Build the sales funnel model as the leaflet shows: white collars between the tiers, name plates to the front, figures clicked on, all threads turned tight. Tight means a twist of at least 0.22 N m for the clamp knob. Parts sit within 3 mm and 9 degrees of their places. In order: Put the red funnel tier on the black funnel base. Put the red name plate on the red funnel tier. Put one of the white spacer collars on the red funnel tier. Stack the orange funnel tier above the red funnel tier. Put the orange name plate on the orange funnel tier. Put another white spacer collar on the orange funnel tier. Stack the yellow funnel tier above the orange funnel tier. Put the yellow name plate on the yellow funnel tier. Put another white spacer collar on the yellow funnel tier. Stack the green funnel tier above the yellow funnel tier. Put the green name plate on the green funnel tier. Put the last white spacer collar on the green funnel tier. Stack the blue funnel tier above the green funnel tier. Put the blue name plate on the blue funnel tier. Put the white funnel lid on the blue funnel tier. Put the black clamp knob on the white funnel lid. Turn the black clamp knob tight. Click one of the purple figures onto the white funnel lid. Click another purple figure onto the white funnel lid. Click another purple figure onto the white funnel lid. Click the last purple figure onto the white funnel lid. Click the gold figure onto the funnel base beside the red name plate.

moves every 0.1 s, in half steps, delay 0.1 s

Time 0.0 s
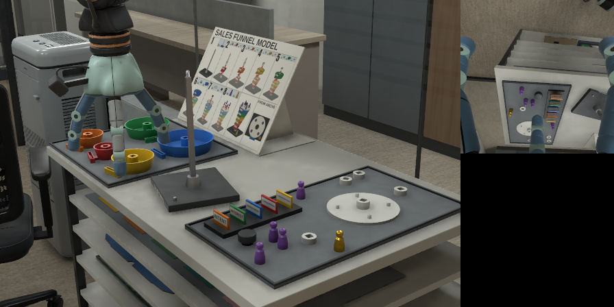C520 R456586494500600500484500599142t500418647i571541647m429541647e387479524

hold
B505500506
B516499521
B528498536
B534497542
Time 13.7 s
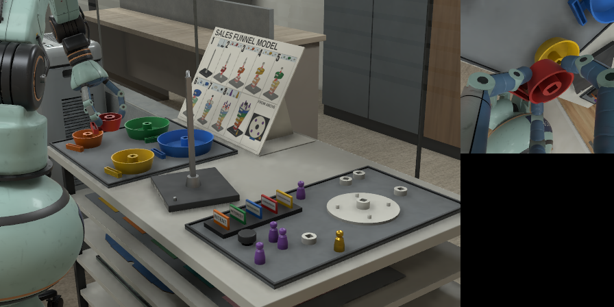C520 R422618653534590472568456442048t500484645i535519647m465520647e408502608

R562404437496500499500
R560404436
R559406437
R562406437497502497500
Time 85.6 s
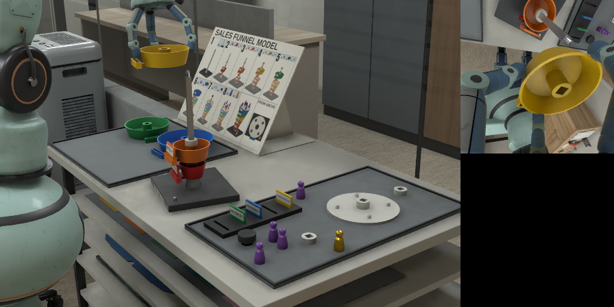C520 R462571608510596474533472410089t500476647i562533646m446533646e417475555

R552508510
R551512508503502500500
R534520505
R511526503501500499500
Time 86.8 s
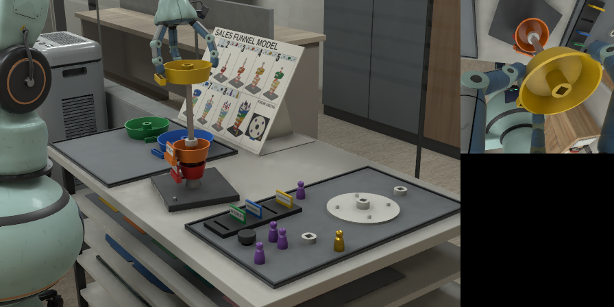C520 R473581609510597476532474409089t500476647i562533646m446533646e423478562

hold
hold
R500524500
R500552500
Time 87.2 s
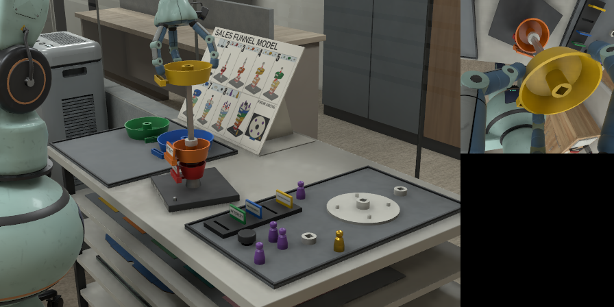C520 R473583609510597476532474409089t500476647i562533646m446533646e423478563

R500574500
R500582500
R500588500
R500586500
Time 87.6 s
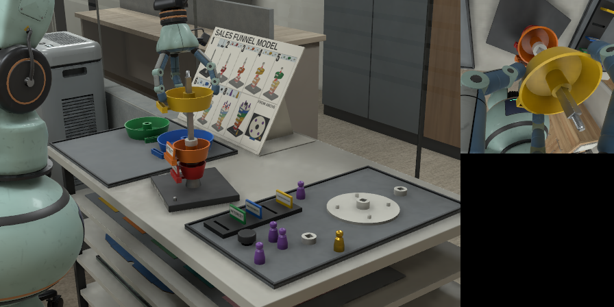C520 R473600609510596476532474409089t500476647i562533646m446533646e429483570

R500570500
R499552499
R499534499
R500522500
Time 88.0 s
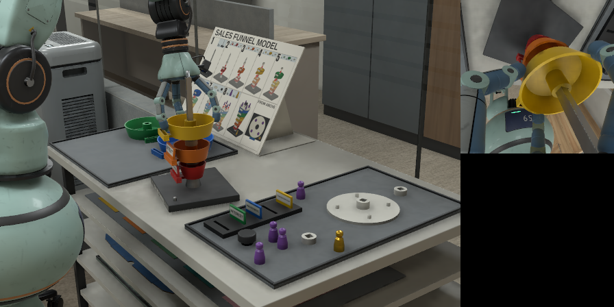C520 R473613609510597476532474409089t500476647i562533646m446533646e434487577

R500512500
hold
hold
Rt500488500i500500502m495503501
Rt500491498i496498503m501500502
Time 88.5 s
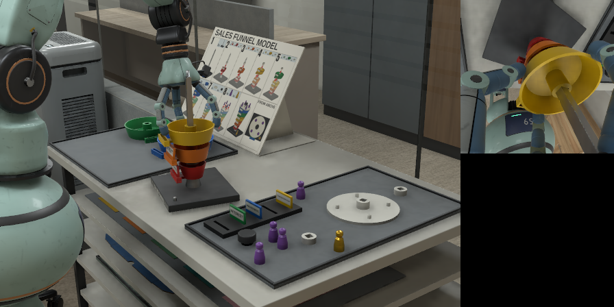C520 R473614609510597476532474409089t500476647i562533646m446533646e434488577

Rt500491499m503498503
Rt500490499i495497503m501499502
Rt500493501i496498503m499500502
Rt500496501i497499502m497502501
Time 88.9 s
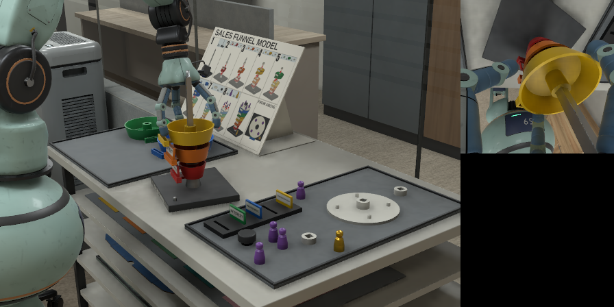C520 R473614609510597476532474409099t500463646i562532648m445534649e434488577

Ri501503501m495504500
Ri506506498m493505498
Ri511509495m492505498
Ri513509494m493504498
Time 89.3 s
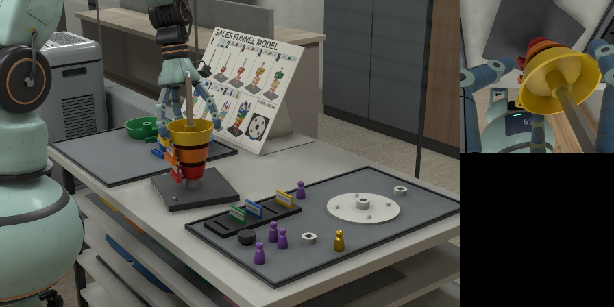C520 R473614609510597476532474409107t500461647i565536649m439538648e434488577

Rt500501500i507505497m495502499
Ri501501500m496501499
R500496503t500496500i490495502m503496500
R496478516i486493502m509493500
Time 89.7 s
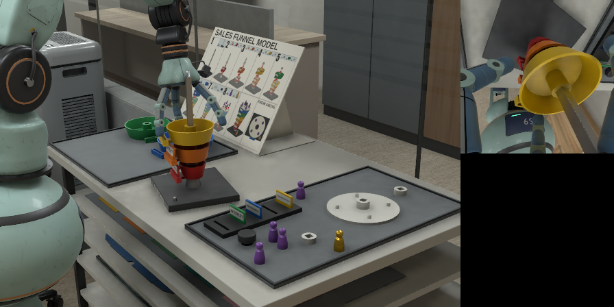C520 R473614609510597476532474409118t500462647i573542645m433541647e434487577

R488460535t500489500i488493501
R476454567t500490500i490494500m508495499
R475456588501496501500t500492500i491495500m508495500
R512460579501472507500i490495500m509495500
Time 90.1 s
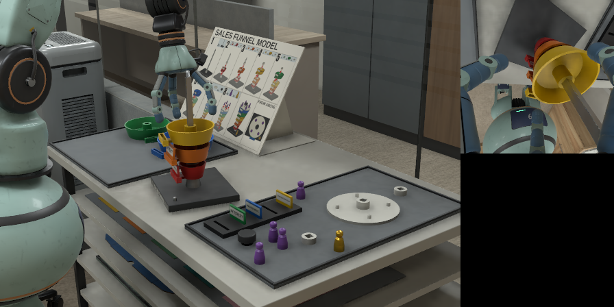C520 R469606620510597476533474409105t500451647i558533647m443533647e431487579

R557464553502446516500t500500499i490495500m510494500
R596472511502428521500t500503500i490494500m509494500
R616484477502422521500i490494500m509494500
R623494453504420518500t500504500i490494500m510494500
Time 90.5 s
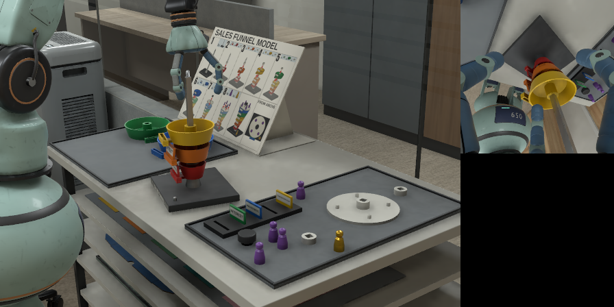C520 R483599628507598481569481430088t500451647i546527647m454526647e438490580

R617504438506422517500t500503500i496498500m504498500
R604518423506424514500t500504500i496498500m504498500
R591532413506430511500t500503500i496498499m504498499
R576544403506434508500t500513498i483490496m517490496
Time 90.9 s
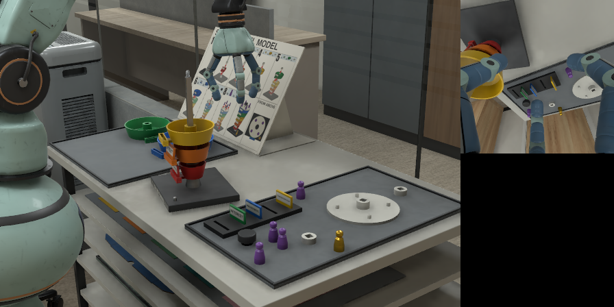C520 R507601614504599488597494478075t500455647i540523647m461523647e448493574

R562556398506436508500t500506499i493496499m507496499
R546564394507440507500t500499500i502501501m498501501
R533570395506442506500m492505502
R522572398507446504500
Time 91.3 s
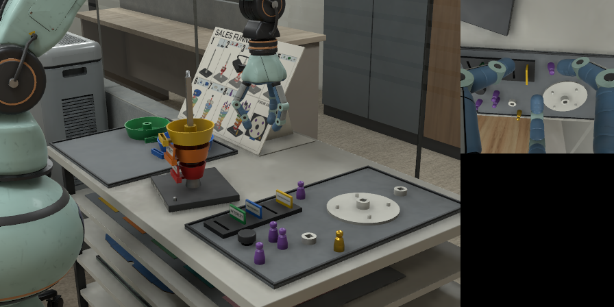C520 R519614592501600495597500524062t500460646i533519646m467519646e458497566

R512570408507452504500
R507556425504462501500
R505538449503474500500
R501520473500486500500
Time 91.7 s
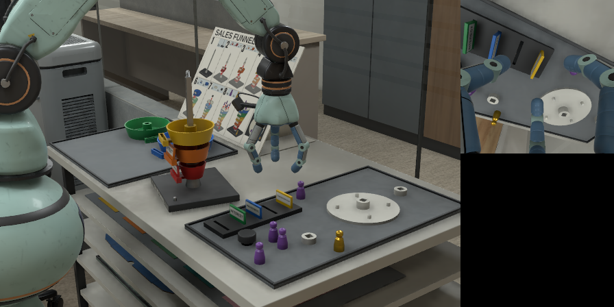C520 R522627574499600500584501554070t500457646i537522647m463521647e465501560

R501506493500494500500
R500500500
hold
R500502500
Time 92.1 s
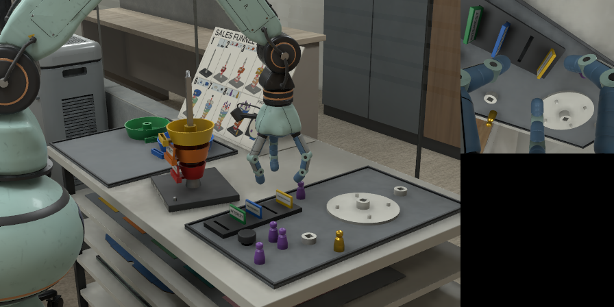C520 R522629572499600500582501557070t500457646i537522647m463521647e465502559

R499514499
R496530499499500499500
R496544499
R499550499
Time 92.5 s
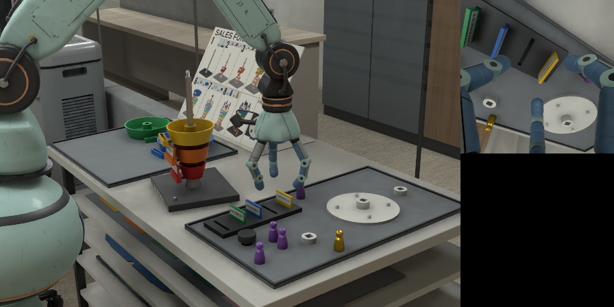C520 R522635571500600499582501557070t500457646i537522647m463521647e468504560

R499546499501500499500
R500534500
R500518500
R500506500
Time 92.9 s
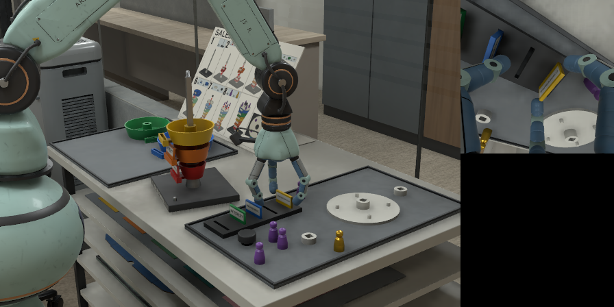C520 R522642571500600500582500557070t500457646i537522647m463521647e472509561

hold
hold
Ri491494500m509495500
hold
Ri491495500m509495500
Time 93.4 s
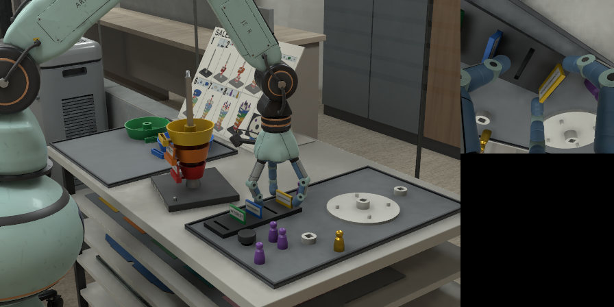C520 R522642571500600500582500557062t500457646i532518647m468518647e472509561

Ri492496499m507496499
Ri489496498m510495498
Ri487496498m512496498
Ri486497497m513497497
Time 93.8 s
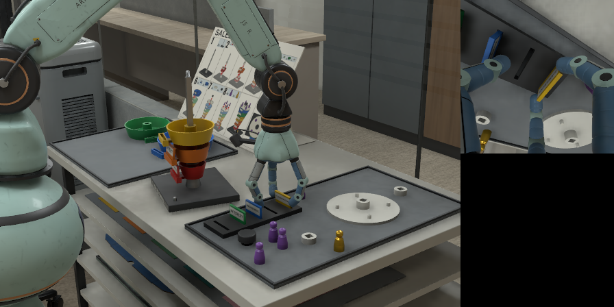C520 R522642571500600500582500557058t500457646i530515648m469516647e472509561

Ri484498496m515498497
Ri483500496m516499496
Ri482501496m517500496
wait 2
R500484500
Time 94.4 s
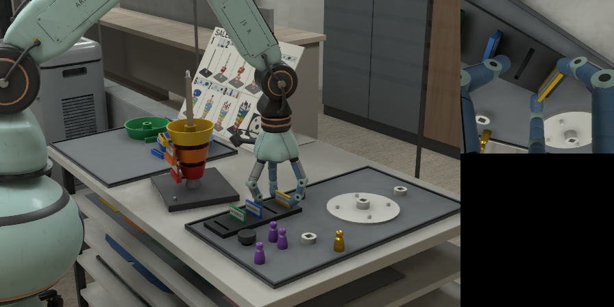C520 R521642571500600500582500557059t500457646i530517648m469517648e472509561

R499464501
R492438503
R479420504499502501500
R455410509499504501500
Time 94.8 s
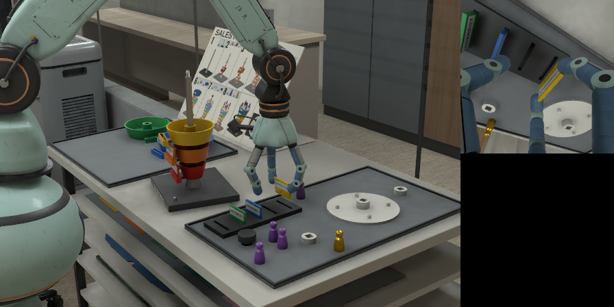C520 R519630572500600500582500557059t500457646i530518648m469517648e464501560

R429408515499504501500
R418408518500506503500
R415408518500506503500
R415410515499506504500
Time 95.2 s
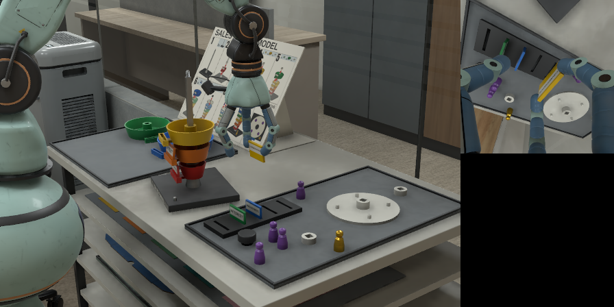C520 R503610575500600500585500553059t500457646i530518648m469517648e444485557

R412412515499506504500
R410412515499506504500
R407414515499508504500
R400424519499508507500
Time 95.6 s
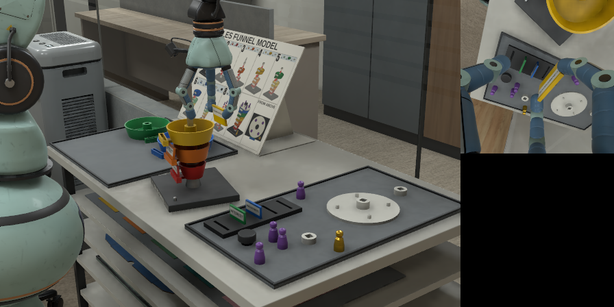C520 R484591578499600499587502549059t500457646i530518648m469517648e421476551

R397444525499510507500
R404490540499512507500
R416536554499516507500
R441570557497516506500
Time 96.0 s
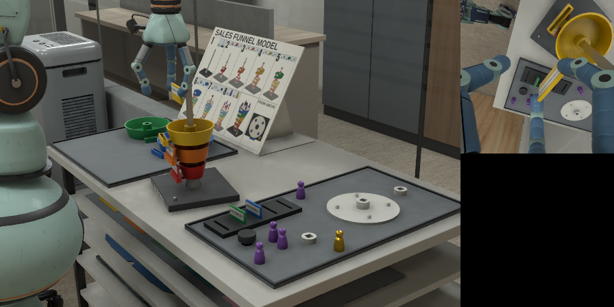C520 R463588586495600497591505541059t500457646i530518648m469517648e410473546

R464584554497516506500
R478576543500512506500
R487554530500508503500
R493528516501506501500
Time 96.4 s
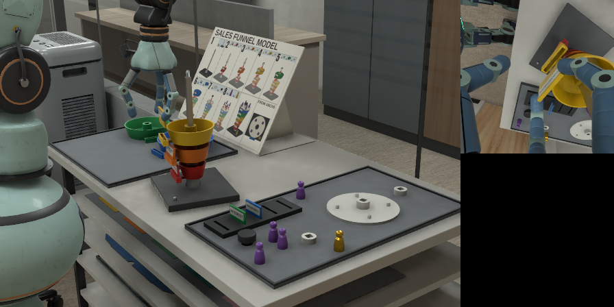C520 R457603595492600496594509532059t500457646i530518648m469517648e421476555

R497510506
hold
hold
R503512503501500499500
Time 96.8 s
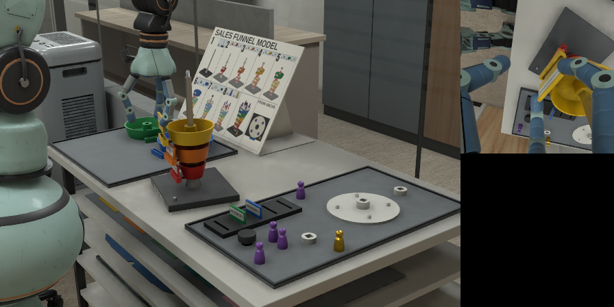C520 R457604596492600497595509531060t500457646i530518648m469517648e421477556

R503524506503502497500
R501524504
R501516501501502499500
R500512500
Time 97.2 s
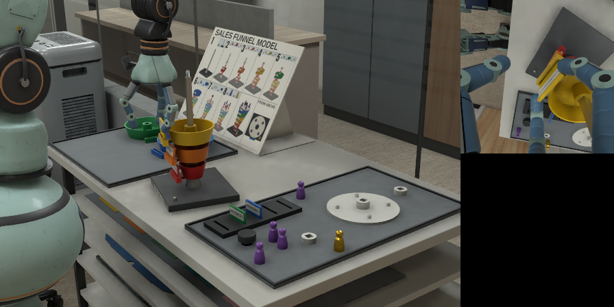C520 R457608597493600498595507530059t500457646i530518648m469517648e424478559

R500512497500498500500
R501510496500494500500
R501508496500492500500
hold
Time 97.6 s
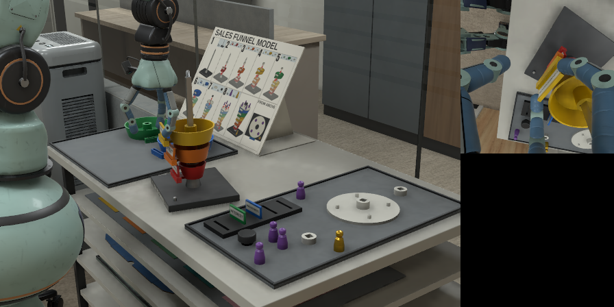C520 R457610596493600498594507533059t500457646i530518648m469517648e425478560

R501502499500498500500
hold
R500500500
Rt500487500i507504500m492504500
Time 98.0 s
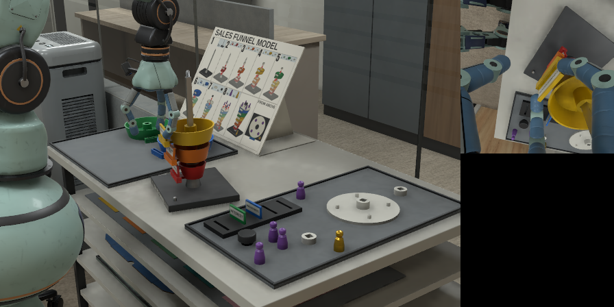C520 R458611596493600498594507534059t500457646i530518648m469517648e425478560

Rt500486501i510506500m490506500
Rt500483499i510506500m490506500
Rt500480497i509504499m492504499
Rt500480496i502500499m499501499
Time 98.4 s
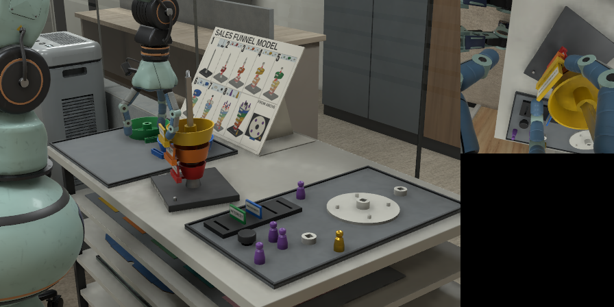C520 R457611596493600498594507534087t500438646i539524648m460523648e425478560

Rt500481495i499498499m502499499
Rt500484495i497498499m504498500
Rt500487496m503499500
Rt500491498
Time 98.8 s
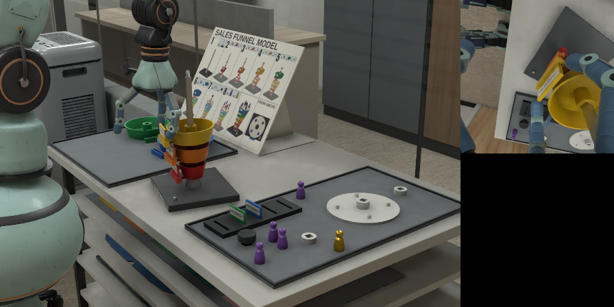C520 R457611596493600498594507534099t500416640i538522647m462522647e425478560

Rt500493498
Rt500493498
Rt500493498
Rt500494498
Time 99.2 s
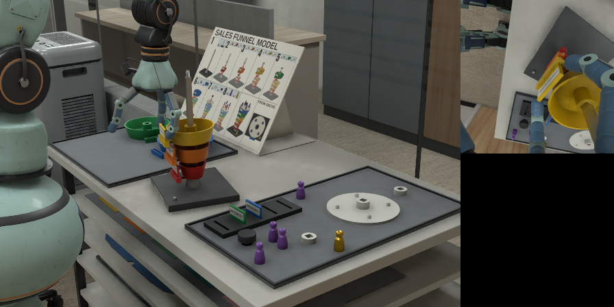C520 R457611596493600498594507534105t500406638i538522647m462522647e425478560

R497498497t500491496
R483486489t500490495
R473470476t500491495
R491452449t500491494
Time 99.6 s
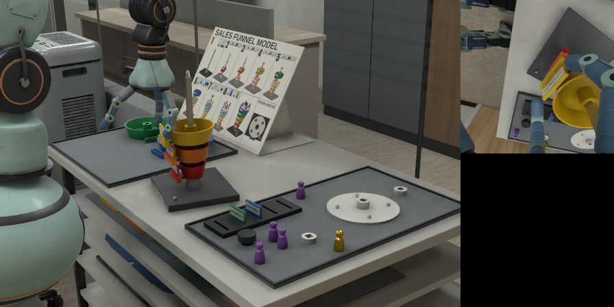C520 R454607593493600498594507534112t500395633i538522647m462522647e421476556

R519442424501500499500t500492494
R543444408t500493494
R559454403499500499500t500493494
R576480409497500497500t500495495
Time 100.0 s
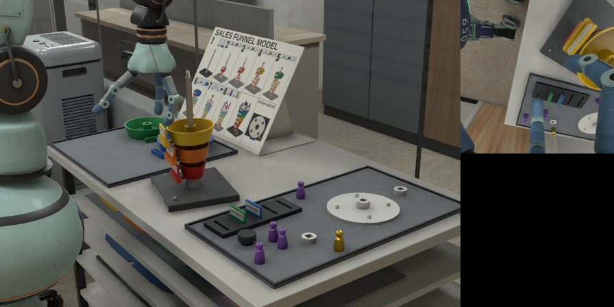C520 R462596575494600500594506534118t500387626i538522647m463522647e410473546

R589510419497500497500
R599536431499502496500t500501500
R603554441t500504503
R601562446t500504502
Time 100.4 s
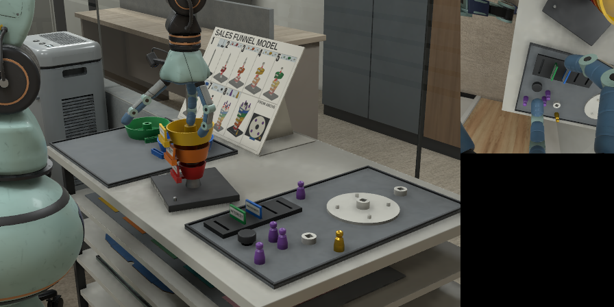C520 R482602560495600500594504534118t500386625i538522647m463522647e425477549

R601564448499500496500
R601564448
R600564447499500496500
R600564447500500494500
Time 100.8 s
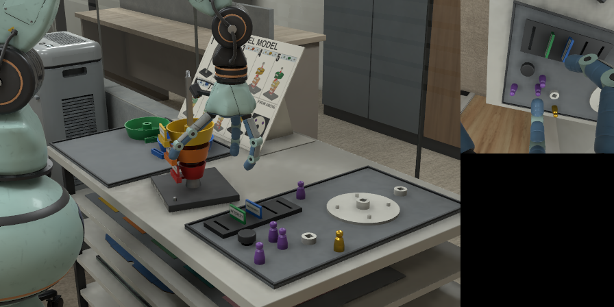C520 R503615549496600500594503534116t500389626i538522647m463522647e449486549

R601564448
R597562450
R589558453499500496500
R569546464
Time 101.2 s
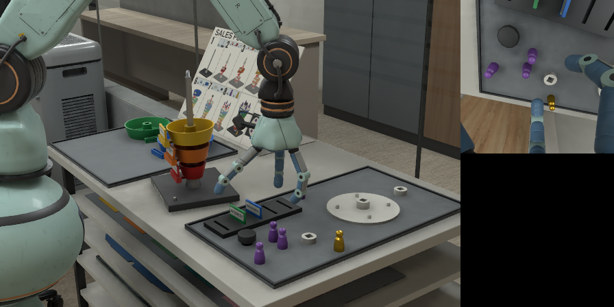C520 R524628538498600500594502534116t500389626i538522647m463522647e467500544

R549532476
R528518486
R510506493500502497500
hold
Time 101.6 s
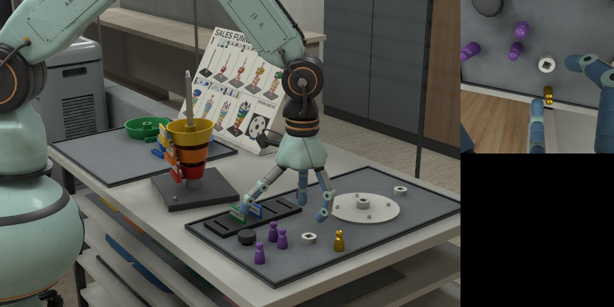C520 R530632535499600500594501533116t500389626i538522647m463522647e472506542

hold
Ri492495500m508495500
hold
hold
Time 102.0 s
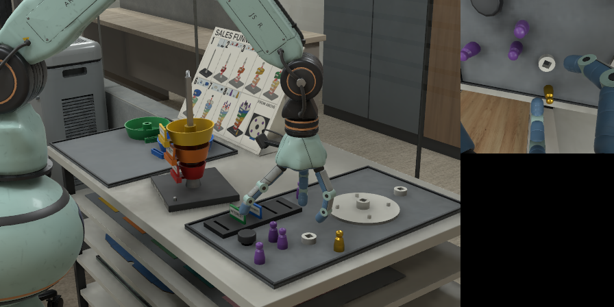C520 R530632535500600500594500533109t500389626i533519647m467519647e472505542

hold
Ri498499500
hold
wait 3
R503516503
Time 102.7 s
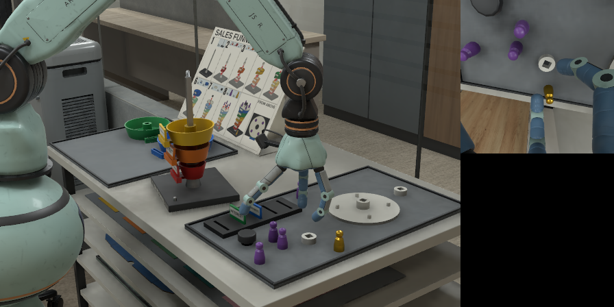C520 R530632535500600500594500533103t500389626i529517647m470517647e472506542

R504532504
R503546503
R503552500501500499500
R503546500
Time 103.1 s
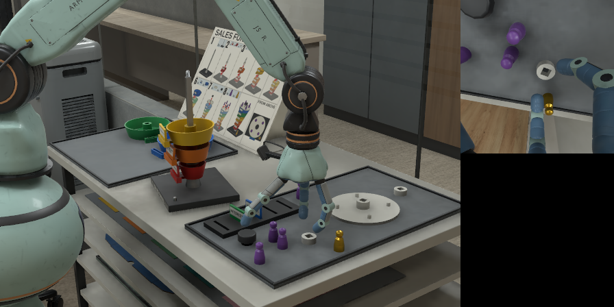C520 R531641535500600500594500533103t500389626i529517647m470517647e477511542

R500534500
R499518501
hold
hold
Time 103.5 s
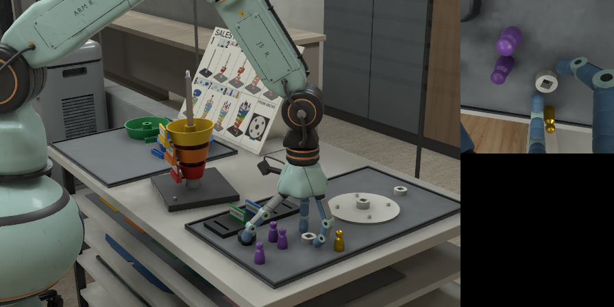C520 R531646536500600500594500533103t500389626i529517647m470517647e479514542

hold
Ri496498502m504498502
hold
Ri496497501m504498501
Ri494497500m506496500
Ri494496500m507496500
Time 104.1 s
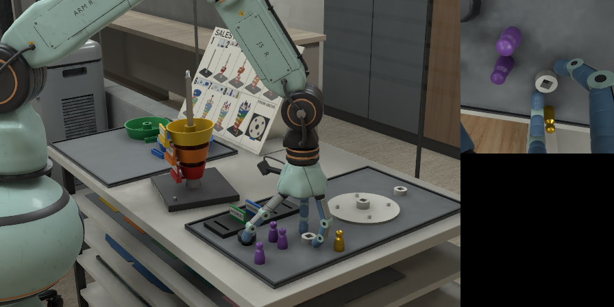C520 R531646536500600500594500533098t500389626i526515648m474515649e479514542

Ri494496500m507496500
Ri493496499m507496499
Ri492496498m508495498
Ri491496498m510495497
